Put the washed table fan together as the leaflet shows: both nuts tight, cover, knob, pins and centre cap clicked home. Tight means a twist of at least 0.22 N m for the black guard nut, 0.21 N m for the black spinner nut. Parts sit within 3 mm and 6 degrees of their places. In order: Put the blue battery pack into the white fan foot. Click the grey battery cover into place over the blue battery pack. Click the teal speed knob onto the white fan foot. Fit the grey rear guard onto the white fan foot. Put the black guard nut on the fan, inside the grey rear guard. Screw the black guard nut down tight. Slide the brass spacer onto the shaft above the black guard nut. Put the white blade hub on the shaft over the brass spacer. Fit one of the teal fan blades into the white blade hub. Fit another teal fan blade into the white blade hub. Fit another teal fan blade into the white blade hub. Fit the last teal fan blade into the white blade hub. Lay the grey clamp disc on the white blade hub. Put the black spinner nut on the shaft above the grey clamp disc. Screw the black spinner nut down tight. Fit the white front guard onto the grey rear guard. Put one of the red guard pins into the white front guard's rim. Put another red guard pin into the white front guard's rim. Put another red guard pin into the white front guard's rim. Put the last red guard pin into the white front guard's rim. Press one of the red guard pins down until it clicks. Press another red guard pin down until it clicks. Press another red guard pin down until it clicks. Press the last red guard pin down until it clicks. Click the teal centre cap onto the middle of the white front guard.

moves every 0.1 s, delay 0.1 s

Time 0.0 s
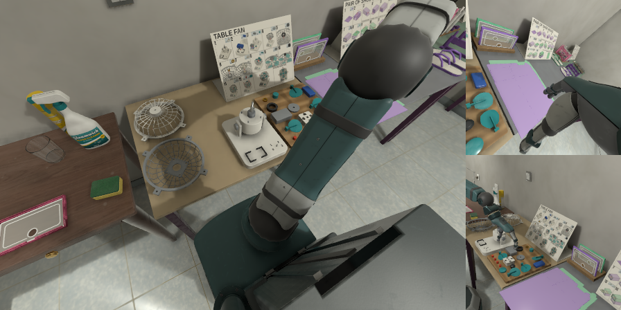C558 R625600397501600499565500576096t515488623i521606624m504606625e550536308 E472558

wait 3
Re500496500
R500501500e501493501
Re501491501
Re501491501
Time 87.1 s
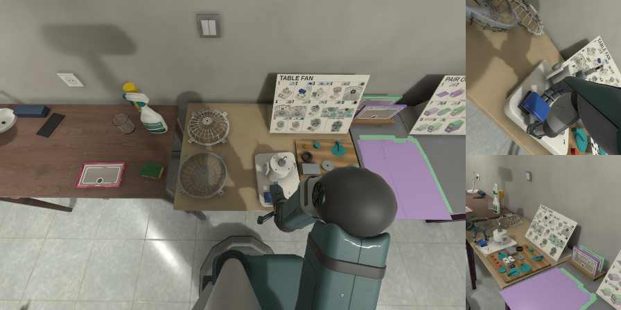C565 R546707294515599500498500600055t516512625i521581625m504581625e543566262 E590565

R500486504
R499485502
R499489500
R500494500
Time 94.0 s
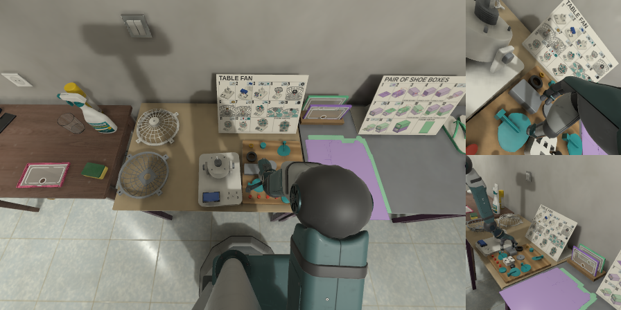C565 R532701321503600500500500600058t515510625i521583626m504583625e534564262 E590565

R483503520501501504500
R489502512501501502500
R494501505
hold
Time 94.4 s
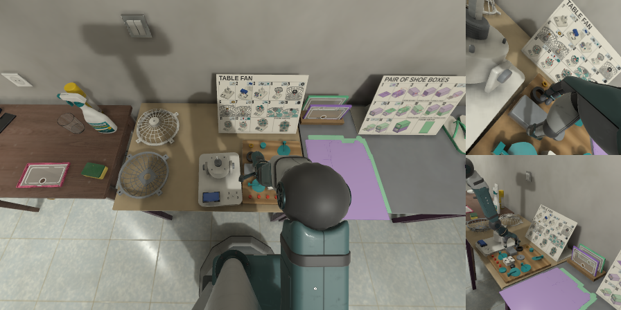C565 R525702329498600500502500600058t515510625i521583626m504583625e530569265 E590565

hold
R500499500500500500500
hold
R500500500
hold
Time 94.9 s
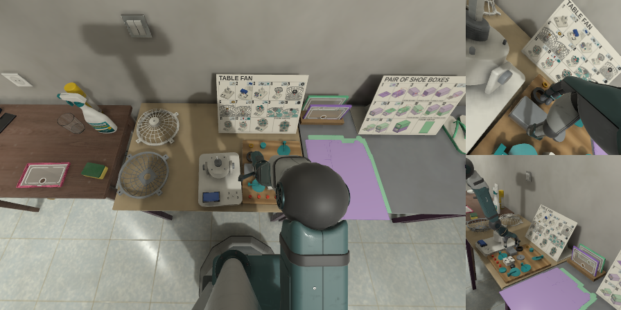C565 R525702329498600500502500600058t515510625i521583626m504583625e530569265 E590565

R500503500
R499507500
R499512500
R500515500
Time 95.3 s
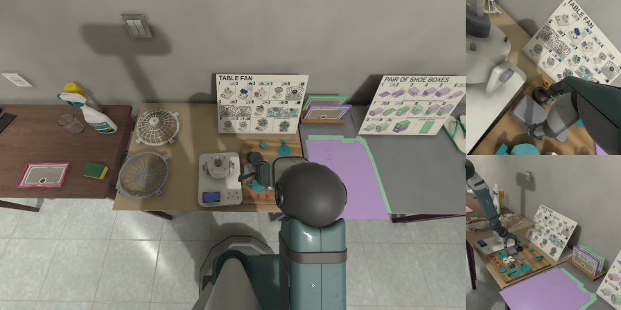C565 R525704329498600500501500600058t515510625i521583626m504583625e530570266 E590565

R500513499
R500509500
hold
R500501500
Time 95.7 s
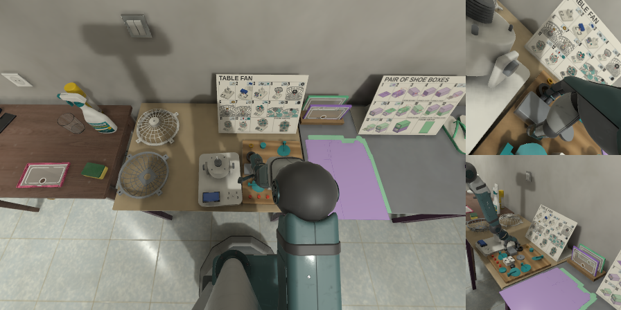C565 R525709329498600500501500600058t515510625i521583626m504583625e530575268 E590565

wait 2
Rt500505500i500495500m500495500
hold
Rm500495500
Rt500499500i500495500m500495500
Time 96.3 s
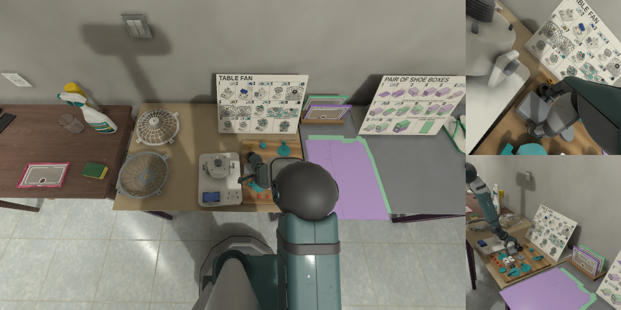C565 R525709329498600500501500600051t515513625i521580626m504580626e530575268 E590565

Rt500505499i500496499m500498499
Rt501518497i500489498m500495498
Rt502531493i499484497m500493498
Rt503532492i499481496m500491498
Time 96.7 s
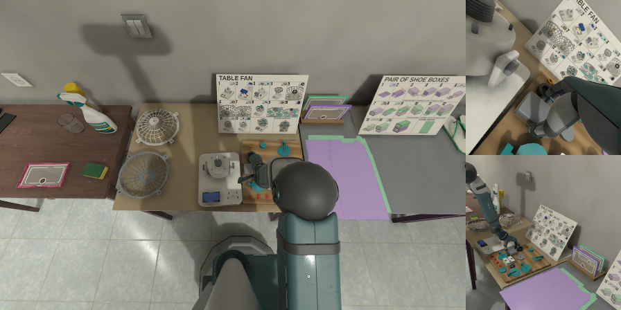C565 R525709329498600500501500600048t515514624i521577625m504578625e530575268 E590565

Rt503533492i499479496m500488498
R500499500500501500500i500478495
R500497500
R500495500
